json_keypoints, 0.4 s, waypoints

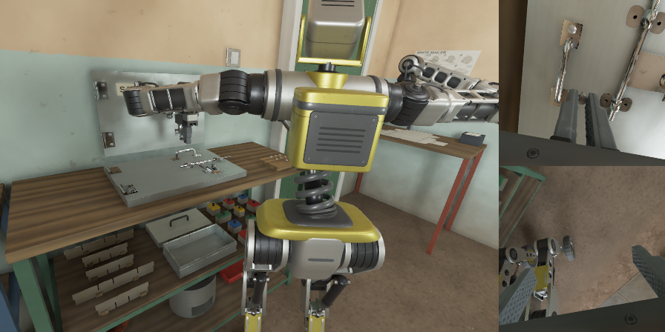R 292 -362 255, 0 0 -100, 0 -100 0, 110. L 432 430 113, 0 -1 -100, -78 -62 0, 10. Base. Camera -603 198 415, 93 -4 -36, -2 -100 6
{"right": {"points": [292.1, -361.8, 374.5, 292.1, -296.8, 254.5, 292.2, -426.8, 254.5]}, "left": {"points": [432.0, 431.1, 232.6, 420.5, 420.9, 112.6, 444.1, 439.8, 112.6]}, "base": [0.0, 0.0, 0.000]}

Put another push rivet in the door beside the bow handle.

{"right": {"points": [292.2, -361.7, 374.5, 292.2, -296.8, 254.5, 292.3, -426.8, 254.6]}, "left": {"points": [421.1, 490.6, 187.0, 413.8, 484.0, 67.0, 429.4, 496.5, 67.0]}, "base": [-0.1, 0.1, 0.000]}
